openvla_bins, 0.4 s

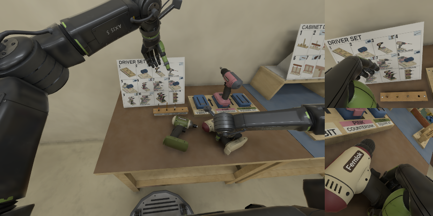R 312 152 580, 0 70 71, 92 -29 28, 27, tips 15 19 124, 21 67 125, 4 56 126, -12 57 122, -27 90 109. L 1 -189 489, 38 69 61, 40 47 -78, 94, tips 15 8 124, 21 -101 125, 4 -101 126, -13 -101 122, -27 -98 106. Base. Camera 539, 0 -70 -71

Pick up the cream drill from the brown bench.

128 128 128 128 128 128 0 131 160 115 127 111 122 129 120 124 128 124 126 128 127 128 128 128 128 128 128 128 251 128 128 128 128 128 128 128 128 128 128 128 128 128 128 128 128 128 128
